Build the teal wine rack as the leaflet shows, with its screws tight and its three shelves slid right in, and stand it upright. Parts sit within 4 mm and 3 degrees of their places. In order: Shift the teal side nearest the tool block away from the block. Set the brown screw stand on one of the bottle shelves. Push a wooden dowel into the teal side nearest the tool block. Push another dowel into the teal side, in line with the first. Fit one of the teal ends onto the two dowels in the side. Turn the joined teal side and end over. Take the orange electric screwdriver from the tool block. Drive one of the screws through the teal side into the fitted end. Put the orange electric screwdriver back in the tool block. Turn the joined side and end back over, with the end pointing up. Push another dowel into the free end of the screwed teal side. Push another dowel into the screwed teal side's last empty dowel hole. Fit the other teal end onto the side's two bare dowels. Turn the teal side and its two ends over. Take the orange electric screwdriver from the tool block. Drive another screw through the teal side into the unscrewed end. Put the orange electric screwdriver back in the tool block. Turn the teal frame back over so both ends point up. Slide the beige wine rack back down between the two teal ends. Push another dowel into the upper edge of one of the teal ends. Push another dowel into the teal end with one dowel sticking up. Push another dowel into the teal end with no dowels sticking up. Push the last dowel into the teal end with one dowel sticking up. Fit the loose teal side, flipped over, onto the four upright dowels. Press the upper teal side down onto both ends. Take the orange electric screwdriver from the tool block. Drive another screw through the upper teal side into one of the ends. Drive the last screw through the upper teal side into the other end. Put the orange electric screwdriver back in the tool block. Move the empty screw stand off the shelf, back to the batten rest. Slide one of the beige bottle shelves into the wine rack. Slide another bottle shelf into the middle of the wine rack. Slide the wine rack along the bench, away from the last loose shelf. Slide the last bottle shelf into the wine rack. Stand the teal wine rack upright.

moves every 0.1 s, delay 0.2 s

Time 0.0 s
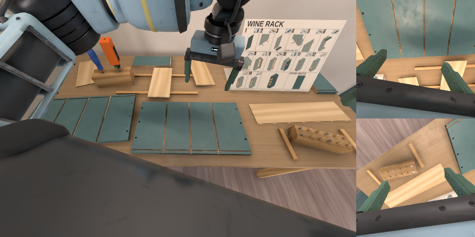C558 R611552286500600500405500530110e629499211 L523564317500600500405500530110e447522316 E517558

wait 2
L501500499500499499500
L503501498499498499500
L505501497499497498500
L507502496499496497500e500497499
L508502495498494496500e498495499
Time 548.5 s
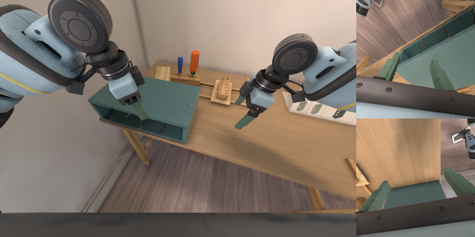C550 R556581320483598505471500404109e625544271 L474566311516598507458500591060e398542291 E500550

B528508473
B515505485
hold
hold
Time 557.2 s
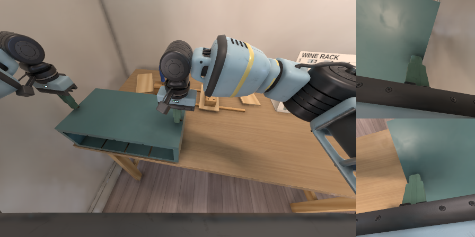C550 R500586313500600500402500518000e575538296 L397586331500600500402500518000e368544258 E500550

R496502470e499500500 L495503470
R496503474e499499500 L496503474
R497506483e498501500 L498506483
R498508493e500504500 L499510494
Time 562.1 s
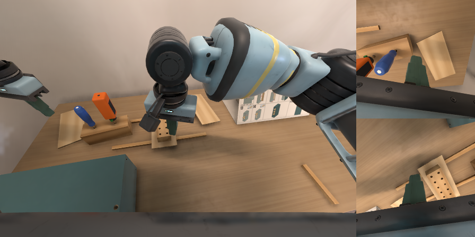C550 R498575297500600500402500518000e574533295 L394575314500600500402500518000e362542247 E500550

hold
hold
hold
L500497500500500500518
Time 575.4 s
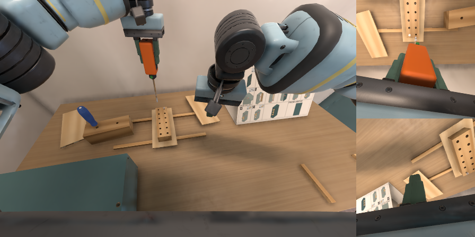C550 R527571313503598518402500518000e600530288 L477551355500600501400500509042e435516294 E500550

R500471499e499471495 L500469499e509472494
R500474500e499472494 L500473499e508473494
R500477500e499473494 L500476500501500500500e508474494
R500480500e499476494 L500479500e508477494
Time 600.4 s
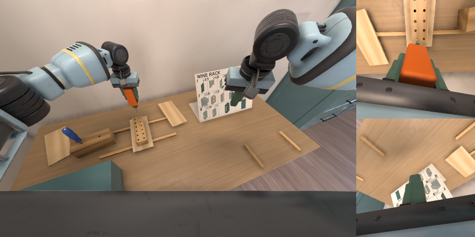C550 R551573326503598517402500518000e617533283 L443602365500600501400500491042e406546297 E500550

hold
hold
hold
hold
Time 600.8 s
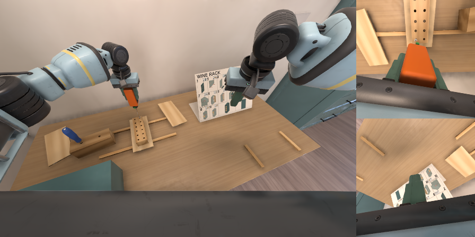C550 R551573326503598517402500518000e617533283 L443602365500600501400500491042e406546297 E500550

hold
L499503500
L499499500
L499492500
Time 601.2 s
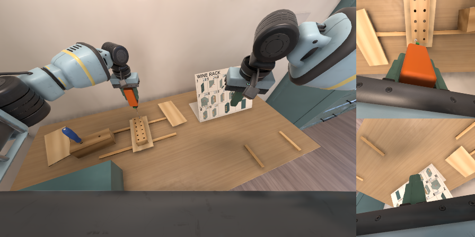C550 R551573326503598517402500518000e617533283 L443602365500600500400500491042e406546297 E500550

L500483500
L501475500e500485500
L501472499e500484500
L500469499e501484500
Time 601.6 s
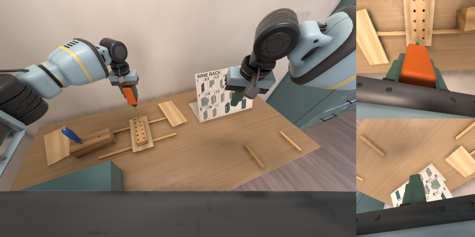C550 R551572325503598517402500518000e617533283 L443596365500600500400500491042e406543297 E500550

L500467500e503484500
L500473500e503487500
L501482500e503492500
L501491500e502496500
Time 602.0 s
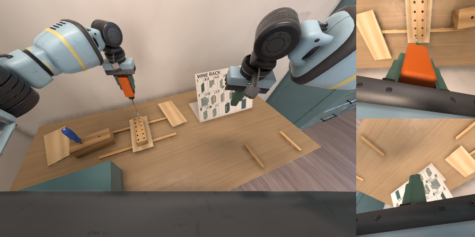C550 R551572325503598517402500518000e617533283 L443584365500600500400500491042e407537297 E500550

L500496500e500498499
Le499499499
hold
hold
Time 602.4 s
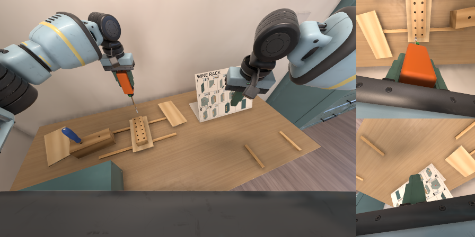C550 R551573326503598517402500518000e617533283 L443582365500600500400500491042e407536297 E500550

L499494494
L498489486
L495481475
L492474465
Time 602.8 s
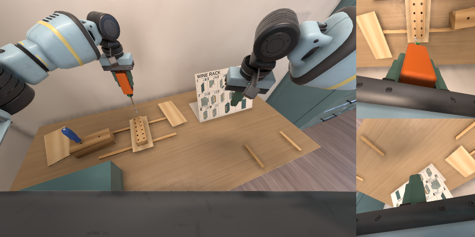C550 R551573325503598517402500518000e617533283 L443580363499600500400499491042e406535296 E500550

L491469459
L491468457e470488479
L491470458e473486478
L492471461e477483478
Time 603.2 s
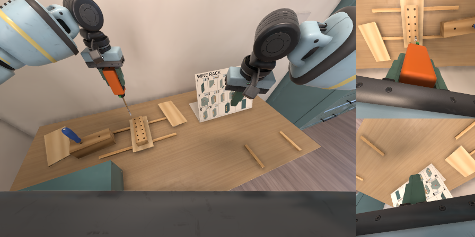C550 R551573326503598517402500518000e617533283 L440569348499600501400499491042e395532290 E500550

L494477471e484482482
L496486481
L499493491
hold
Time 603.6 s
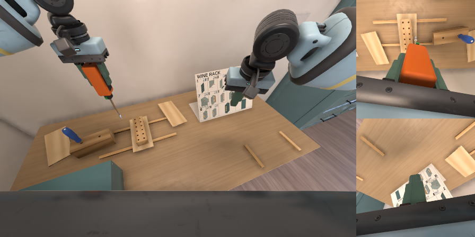C550 R551573326503599517402500518000e617533283 L436559333499600501400499491042e384525281 E500550

hold
hold
B500500501
B498501507
B494502518
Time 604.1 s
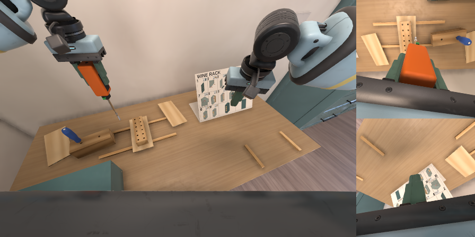C550 R551573326503598517402500518000e617533283 L436558333499600500400499491042e384525280 E500550

L499499499 B489503532
B485504545
B482505556
B480506564
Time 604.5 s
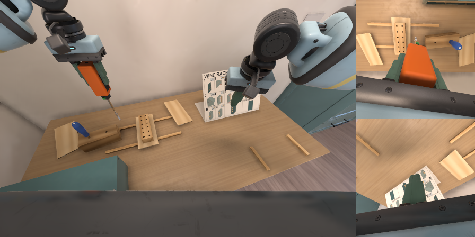C550 R551573325503599517402500518000e617533283 L436558333499600500400499491042e384525280 E500550

B478506570
B476506574
B476506576
B476506575
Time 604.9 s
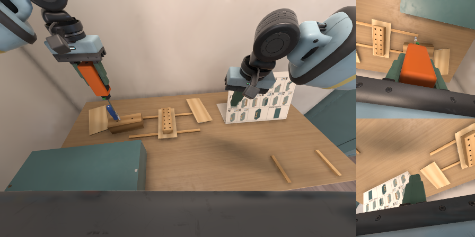C550 R551573325503599517402500518000e617533282 L436558333499600500400499491042e384525280 E500550

B477506572
B479505566
B482505557
B485504547
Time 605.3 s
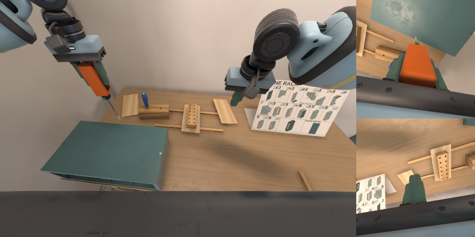C550 R551573326503599517402500518000e618533283 L436558333500600501400500491042e384525280 E500550

B489503535
B493502522
B498501509
hold
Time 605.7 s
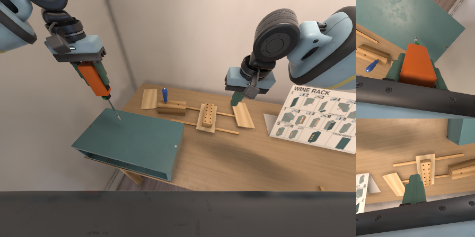C550 R551573326503598517402500518000e617533283 L436558333500600501400500491042e384525281 E500550

hold
hold
hold
hold
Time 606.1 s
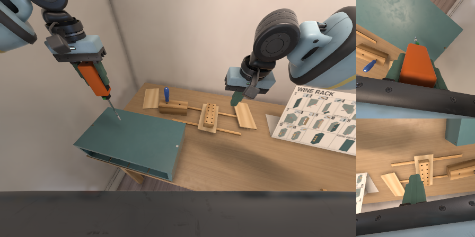C550 R551573325503599517402500518000e617533283 L436558333499600500400499491042e384525280 E500550

hold
hold
L494500500500503500500
L485501501500507500500
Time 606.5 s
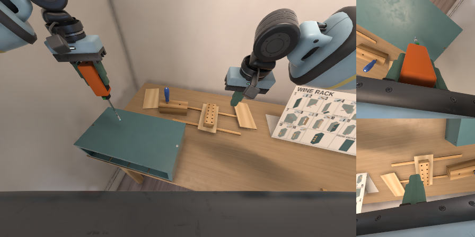C550 R551573325503598517402500518000e617533283 L436558333499600500400499491042e384525280 E500550

L472502502500513500500
L462503503500518500500
L456504504500520500500
L454505503500522500500
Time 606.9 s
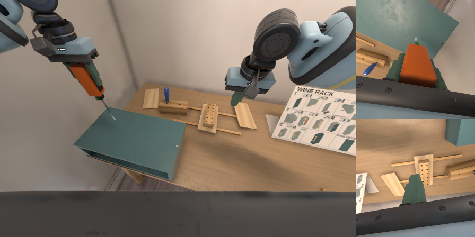C550 R551573326503598517402500518000e617533283 L425559334500600501400500509042e379527276 E500550

L454505503500522501500e485504483
L454505503500522501500
L457506504500521501500
L462508503499518500500
